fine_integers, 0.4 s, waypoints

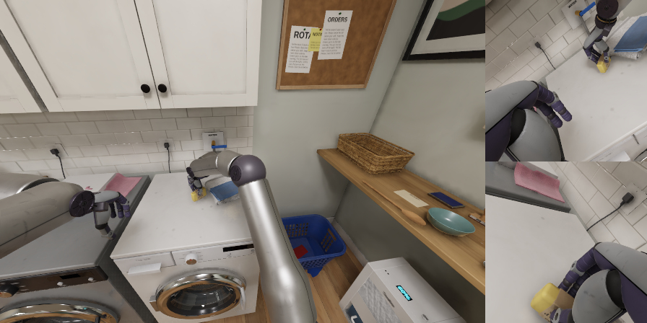R 668 -354 54, 0 1 -100, 100 7 0, 20, tips 17 31 137, 24 67 139, 5 67 138, -13 66 134. L 526 -27 213, 0 0 -100, -82 58 0, 61, tips 17 -13 137, 26 -89 138, 5 -90 138, -15 -90 134. Camera 34 -64 619, 61 -61 -51, -70 -71 0
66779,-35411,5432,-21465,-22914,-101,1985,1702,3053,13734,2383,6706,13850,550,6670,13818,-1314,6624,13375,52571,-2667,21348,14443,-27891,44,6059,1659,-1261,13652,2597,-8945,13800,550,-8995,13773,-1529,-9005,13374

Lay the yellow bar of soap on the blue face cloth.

59732,-31149,5658,-21162,-18152,3462,503,1902,6253,12533,2187,4643,13052,550,5770,13418,-1321,6208,13207,52564,-2672,21376,14442,-27892,45,6083,1665,-1271,13653,2624,-8939,13803,550,-9062,13730,-1489,-8984,13387
